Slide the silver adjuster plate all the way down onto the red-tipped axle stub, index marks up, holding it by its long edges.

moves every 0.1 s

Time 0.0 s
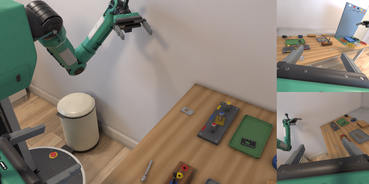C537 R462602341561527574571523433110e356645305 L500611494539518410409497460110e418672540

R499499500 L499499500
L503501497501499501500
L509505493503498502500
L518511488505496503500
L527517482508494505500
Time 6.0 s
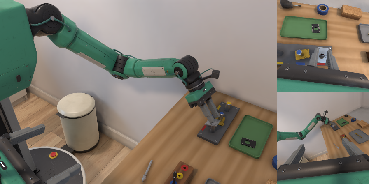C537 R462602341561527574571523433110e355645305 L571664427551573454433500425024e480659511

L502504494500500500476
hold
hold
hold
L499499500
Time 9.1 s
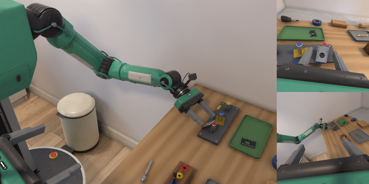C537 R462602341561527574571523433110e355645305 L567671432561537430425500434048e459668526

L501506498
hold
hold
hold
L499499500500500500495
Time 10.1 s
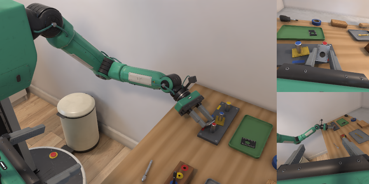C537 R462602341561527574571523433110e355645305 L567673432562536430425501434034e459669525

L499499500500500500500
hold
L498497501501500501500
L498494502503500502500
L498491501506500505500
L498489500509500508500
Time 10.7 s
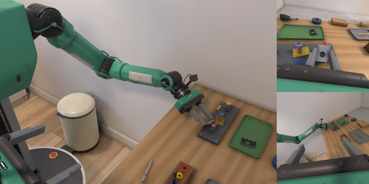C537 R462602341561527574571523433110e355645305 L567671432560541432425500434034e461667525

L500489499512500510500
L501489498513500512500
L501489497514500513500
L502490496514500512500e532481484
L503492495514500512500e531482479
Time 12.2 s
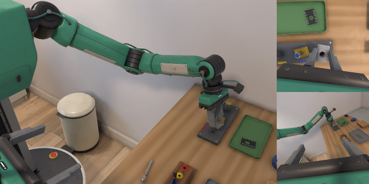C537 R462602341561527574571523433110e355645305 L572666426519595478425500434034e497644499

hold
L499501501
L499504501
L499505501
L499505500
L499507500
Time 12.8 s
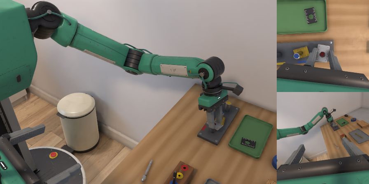C537 R462602341561527574571523433110e355645305 L572669426520595477425500434034e496645499

L499511500
L499514500
L499515500e496507496
L499512500e496506495
L499508500
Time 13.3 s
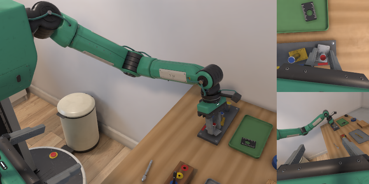C537 R462602341561527574571523433110e355645305 L572677426520595477425500434034e494647499

L498505500
L498503500
L499501500
hold
hold
hold
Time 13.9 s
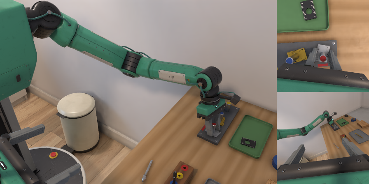C537 R461602341561527574571523433110e355645305 L572678426520595478425500434034e494648499

L499501500500500501513
hold
L500501502500500500500
hold
L500497501
L500489502
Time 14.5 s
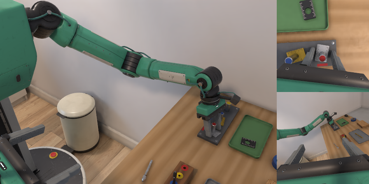C537 R461602341561527574571523433110e355645305 L572678426519596478425500434047e494648499

L499478501499500498500
L498468502496500496500
L496463504492500493515
L493463508489500491500e492503522
L490468510489500491531e488507525
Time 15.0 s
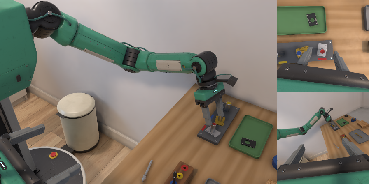C537 R461602341561527574571523433110e355645305 L571662428529590468425500434062e493646507

L488473513489500491500e486506528
L488479513491500492500e486505526
L490486511494500495500e489504518
L494493507497500497500
L497497502
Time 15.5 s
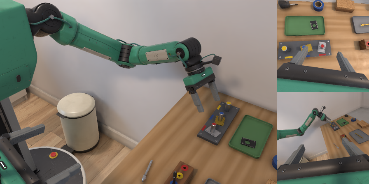C537 R461602341561527574571523433110e355645305 L566652434539581456425500434084e486649519

hold
hold
R498499500
hold
hold
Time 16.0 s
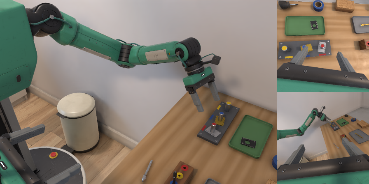C537 R461602341561527574571523433110e355645305 L565652434539581456425500434084e486649519

hold
hold
hold
hold
hold
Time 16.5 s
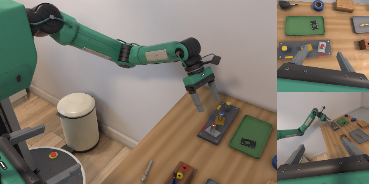C537 R461602341561527574571523433110e355645305 L565652434539581456425500434084e486649519

done
